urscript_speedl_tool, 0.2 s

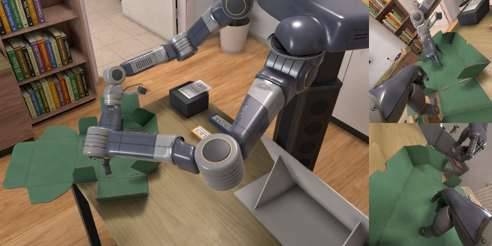R -248 887 933, 0 100 -1, -10 -1 -99, 50, tips 15 1 124, 14 90 125, 6 44 73, -10 41 65, -21 39 59. L -244 786 737, -6 100 5, 33 7 -94, 29, tips 16 -17 107, 16 -77 107, 7 -43 74, -10 -40 66, -22 -40 59. Base. Camera 903, -1 65 76, 100 1 0

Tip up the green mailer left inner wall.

speedl(in_tool([-0.003, -0.001, 0.002, 0.00, 0.00, 0.00]), a=5) # right
rq_move(128) # right
set_thumb([0.000, 0.000, 0.000]) # right
set_index([0.000, 0.000, 0.000]) # right
set_middle([0.000, 0.000, 0.000]) # right
set_ring([0.000, 0.000, 0.000]) # right
set_little([0.000, 0.000, 0.000]) # right
speedl(in_tool([-0.156, -0.103, -0.031, -0.23, -0.24, 0.33]), a=5) # left
rq_move(180) # left
set_thumb([0.000, 0.000, 0.000]) # left
set_index([0.000, 0.000, 0.000]) # left
set_middle([0.000, 0.000, 0.000]) # left
set_ring([0.000, 0.000, 0.000]) # left
set_little([0.000, 0.000, 0.000]) # left
set_base([0.000, 0.000, 0.00])
